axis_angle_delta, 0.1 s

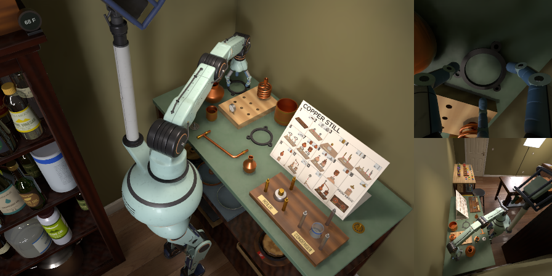R 613 344 909, 0 0 -100, 99 -11 0, 96, tips 0 -56 147, 48 28 147, -49 28 146. Base. Camera -386 -792 2157, 38 54 -75, 82 -57 0

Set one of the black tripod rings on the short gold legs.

position: 0.0 0.0 -0.5; rotation: 0.62 -0.78 0.11 0.2; gripper: 9.6; thumb: 0.0 0.0 0.0; index: 0.0 0.1 0.0; middle: 0.0 0.0 0.0
base: 0.0 0.0 0.0
